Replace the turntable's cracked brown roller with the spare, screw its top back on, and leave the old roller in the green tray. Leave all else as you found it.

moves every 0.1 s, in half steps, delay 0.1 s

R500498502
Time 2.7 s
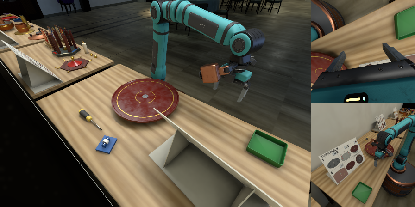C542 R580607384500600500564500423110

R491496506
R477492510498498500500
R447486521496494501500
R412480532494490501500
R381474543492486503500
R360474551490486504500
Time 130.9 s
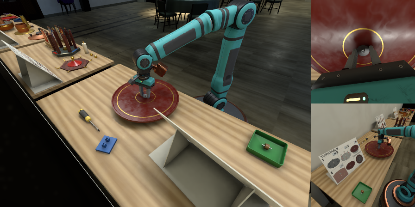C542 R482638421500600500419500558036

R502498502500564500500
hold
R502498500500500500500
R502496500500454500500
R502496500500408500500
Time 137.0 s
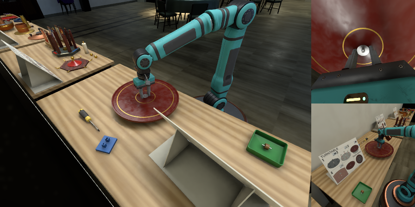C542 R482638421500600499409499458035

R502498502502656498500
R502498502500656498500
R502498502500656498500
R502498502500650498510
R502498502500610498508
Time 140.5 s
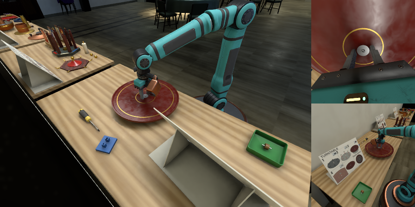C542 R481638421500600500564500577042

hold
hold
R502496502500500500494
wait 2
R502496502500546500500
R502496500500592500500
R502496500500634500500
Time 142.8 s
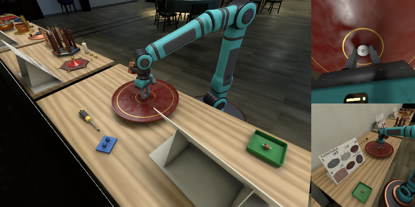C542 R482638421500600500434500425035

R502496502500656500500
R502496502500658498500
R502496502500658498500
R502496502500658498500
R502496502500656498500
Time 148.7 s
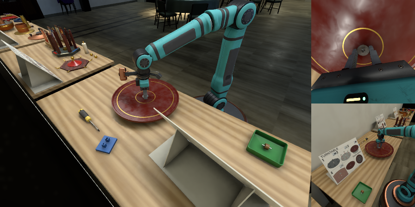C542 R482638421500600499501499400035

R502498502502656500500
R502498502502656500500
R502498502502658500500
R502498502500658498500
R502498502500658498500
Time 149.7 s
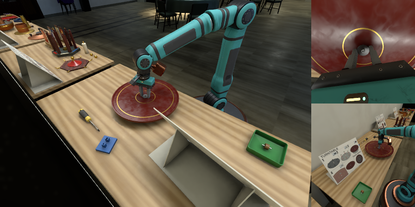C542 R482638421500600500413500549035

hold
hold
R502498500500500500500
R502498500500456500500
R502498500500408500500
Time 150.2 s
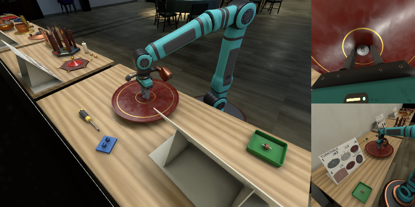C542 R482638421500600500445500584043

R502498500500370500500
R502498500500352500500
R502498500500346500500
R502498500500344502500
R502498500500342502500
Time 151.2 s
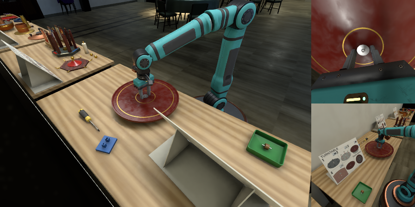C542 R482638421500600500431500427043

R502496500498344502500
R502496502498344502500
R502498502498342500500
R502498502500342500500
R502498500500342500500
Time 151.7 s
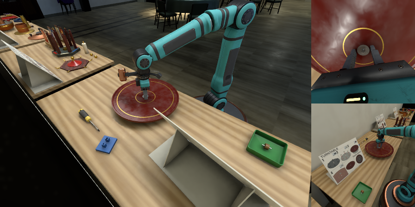C542 R482638421500600500528500404043

R502498500498344500500
R502498500498344500500
R502498500498344500500
R502498500500344500500
R502496500500344500500
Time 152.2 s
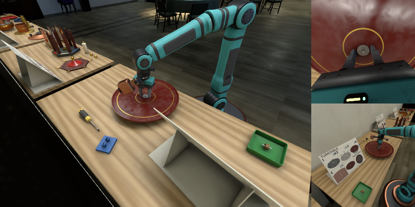C542 R482638421500600500597500477043

R502496502500344500500
R502498502500350498500
R502498502500390498500
R502498500500434498500
hold
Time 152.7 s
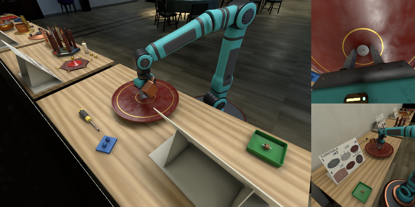C542 R482638421500600500572500569043

R502498500500492500487
hold
hold
hold
R502498502500500500494
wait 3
R502498502500546500500
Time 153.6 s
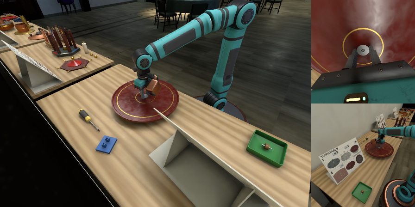C542 R482638421500600500564500577035

R502498502500594500500
R502498502500634500500
R502498502500650500500
R502498502500656500500
R502498502500658500500
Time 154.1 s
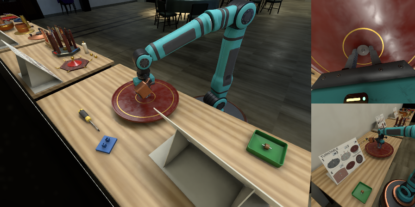C542 R482638421500600500595500532035

R502498502502658500500
R502498502502658500500
R502498502502658500500
R502498502502658500500
R502498502502658500500
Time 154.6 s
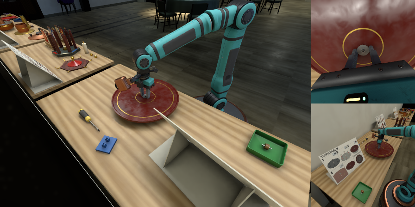C542 R482638421501600499575499434035

R502498502502656500500
R502498502502656500500
R502498502502656500500
R502498502502658500500
R502498502502658500500
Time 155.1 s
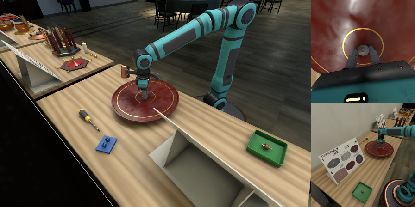C542 R482638421500600499481499402035

R502498502502658500500
R502498502502656500500
R502498502500656498500
R502498502500656498500
R502498502500658498500
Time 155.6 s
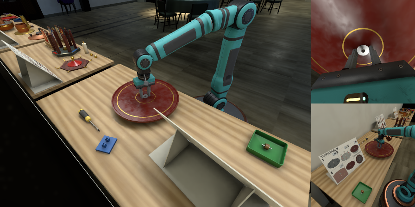C542 R482638421499600500405499468035

R502498502500658498500
R502498502500658498500
R502498502500648498510
R502498502500610498508
hold
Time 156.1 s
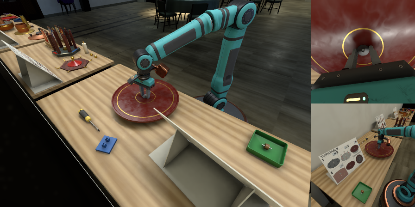C542 R482638421499600500425500566040

R502496500500528500500
R502496500500502500500
R502496500500456500500
R502498500500408500500
R502498500500370500500
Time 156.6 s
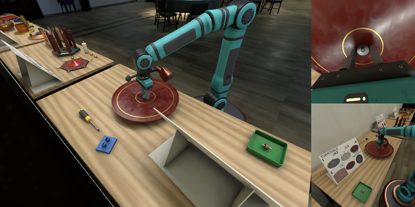C542 R482638421500600500442500582043

R502498500500352500500
R502498500500346500500
R502498500500342500500
R502498502500342500500
R502498502500342502500
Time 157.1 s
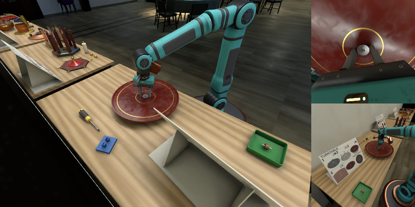C542 R482638421500600500400500503043

R502498502500344502500
R502498500500344502500
R502496500500344502500
R502496500500342500500
R502496502500342500500
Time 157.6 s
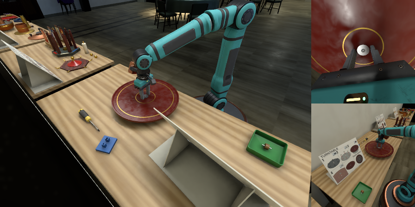C542 R482638421500600500448500415043

R502498502498344500500
R502498502498344500500
R502498500498344500500
R502498500498344500500
R502498500498342500500
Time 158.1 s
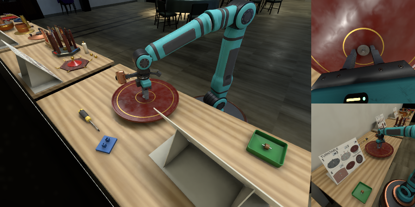C542 R482638421500600500548500412043

R502498500498344500500
R502498502498342500500
R502498500500344500500
R502498502500350500500
R502496500500390500500
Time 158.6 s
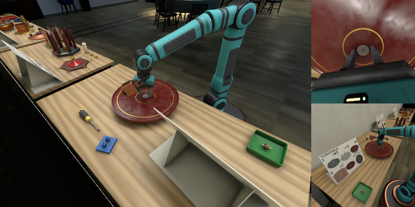C542 R482638421500600500600500498043

hold
R502496500500474500500
R502498500500492500487
hold
R502498502
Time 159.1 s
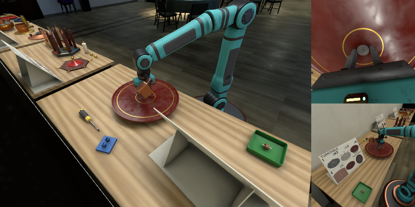C542 R482638421500600500590500545035

hold
R502498502500500500494
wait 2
R502498502500544500500
R502498502500588500500
R502498502500628500500
R502498502500644500500
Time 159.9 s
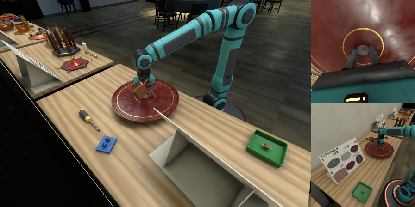C542 R482638421500600500598500522035

R502498502500648500500
R502498502500650500500
R502498502500650500500
R502498502500652500500
R502498502502652500500
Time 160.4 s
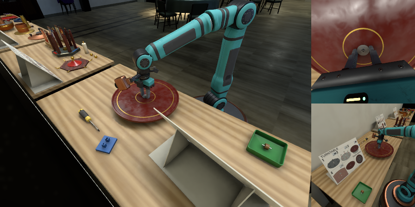C542 R482638421500600499572500431035

R502498502502650500500
R502498502502650500500
R502498502502650500500
R502498502502650500500
R502498502502650500500
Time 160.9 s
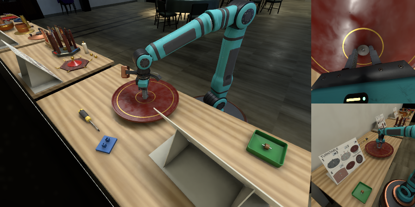C542 R482638421500600499481499402035

R502498502502650500500
R502498502502650500500
R502498502500650500500
R502498502500650498500
R502498502500650498500
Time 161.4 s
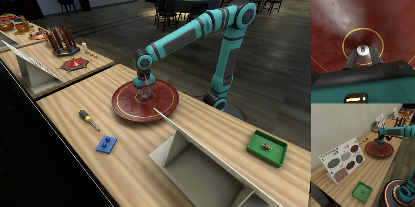C542 R482638421499600500407499463035

R502498502500650498500
R502498502500646498500
R502498500500634500500
R502498500500602500500
R502498500500566500500
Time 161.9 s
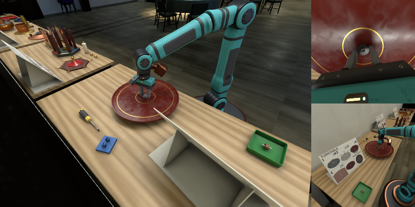C542 R482638421500600500416500554035

hold
hold
R502498500500508500500
hold
hold
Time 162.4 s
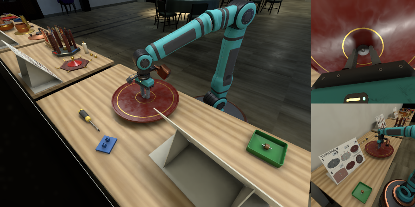C542 R482638421500600500429500570035

hold
hold
R502498502500502500520
hold
hold
hold
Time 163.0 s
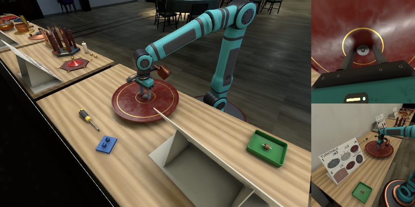C542 R482638421500600500430500571055

R502488500
R502474500
R500444500498498500500
R498410498498494500500
R489388496498480498500
R476384490497456494500
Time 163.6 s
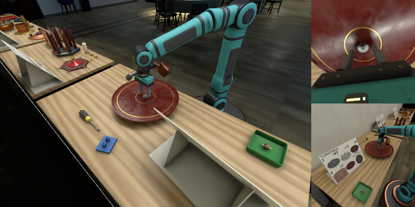C542 R481632421500600500429500571055

R457408483494428491500
R440444477490400487500
R429478473486382488500
R422502470482372489500
R420512470478370491500
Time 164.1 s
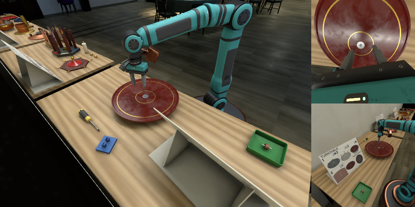C542 R473616418507600497405507531055

R420516470474368492500
R422516470471368495500
R422518468467368497500
R422516468464370502500
R420516468462370504500
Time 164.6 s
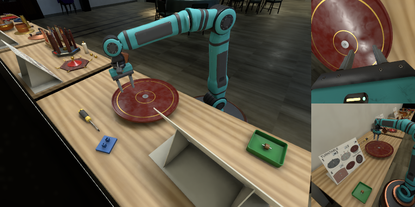C542 R458619412518598491417510446055

R420516470459372507500
R420516470457372509500
R422518468453372510500
R422516468451372512500
R422516468450372514500
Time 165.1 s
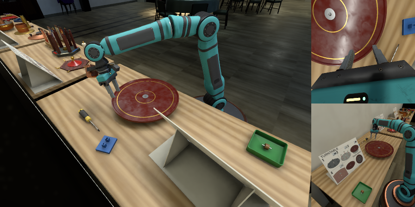C542 R442623407526595484488487402055

R420516468446372519500
R420516470445374521500
R420516468441374524500
R420516470441374526500
R420516468440376528500
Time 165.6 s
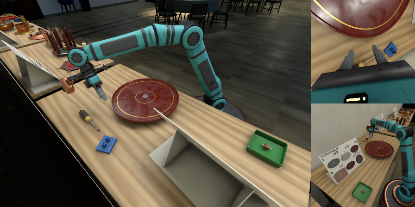C542 R426626401532592477566460436055

R420516468438376530500
R420516468437376535500
R420516468435378537500
R422516470437382538500
R433512472445398533500
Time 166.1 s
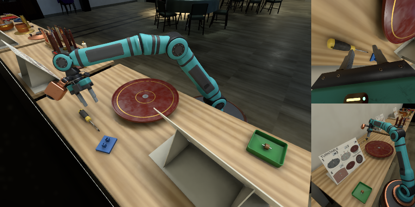C542 R410630395536588469593470523055

R448510480458422527500
R468504487471450519500
R485500494484472511500
R493498497
R500498498496494503500
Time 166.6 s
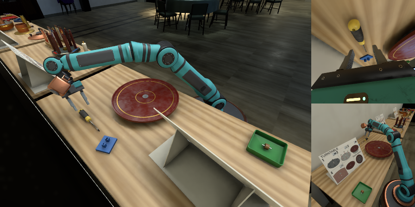C542 R400632392538585464571498571055

hold
hold
hold
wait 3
R502504500
R502516500
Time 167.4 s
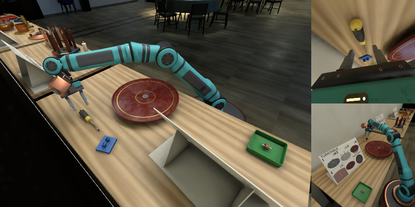C542 R399632391538585463569500572055

R500536498
R500554498
R500566498
R500570498
R500558500
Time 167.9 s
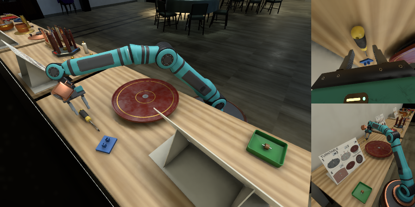C542 R399641391538585463569500572055

R500544500
R502524500
R502510500500500500500
hold
R502498500500500500492
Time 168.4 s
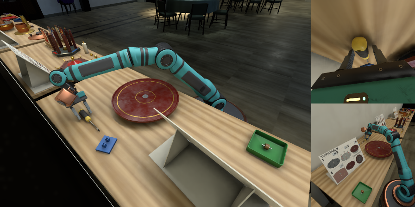C542 R399648391538585463569500572055

hold
R502496500500500500492
hold
R502496500500500500492
hold
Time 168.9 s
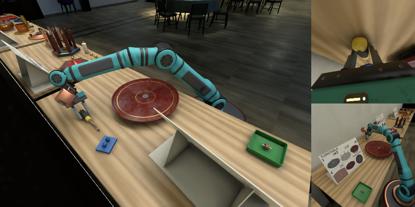C542 R399648391539585463569500572033

R502496500500500500492
hold
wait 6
R502480500
R504462499
R504426501
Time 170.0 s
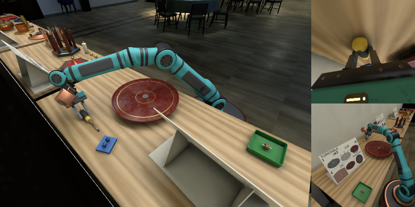C542 R399648391539585464569500572033

R511396502501506496500
R524370508506520487500
R545358515515540477500
R571368525524566462500
R594386531532588450500
